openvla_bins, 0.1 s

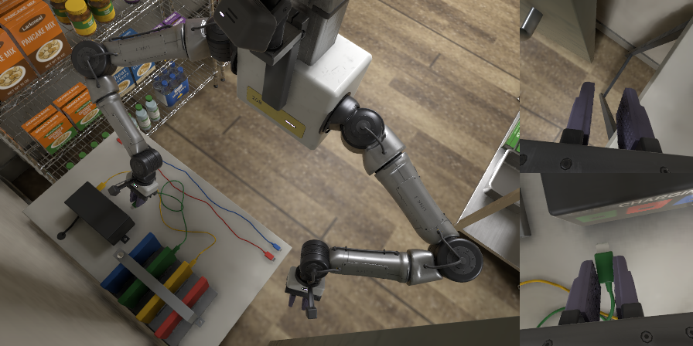R -409 89 1254, -35 70 62, -78 -58 21, 17. L 106 354 1036, -18 80 58, -97 -25 3, 26. Base. Camera 1267, 7 -42 -91

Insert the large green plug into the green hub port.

127 129 128 128 128 128 0 128 128 128 128 128 128 70 128 128 128
